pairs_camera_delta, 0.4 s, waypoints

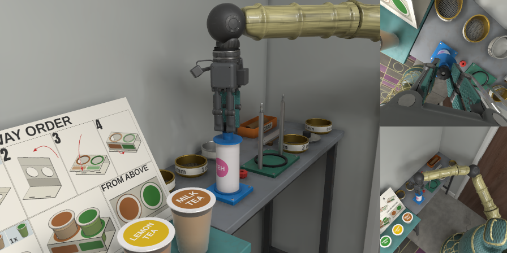R 90 -11 893, 4 95 30, 38 -29 88, 28. Camera 462, -4 -95 -31

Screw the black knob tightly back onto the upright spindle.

position x=+0 y=+0 z=+0 rotation rx=+1.7 ry=+45.9 rz=+14.9 grip=-4
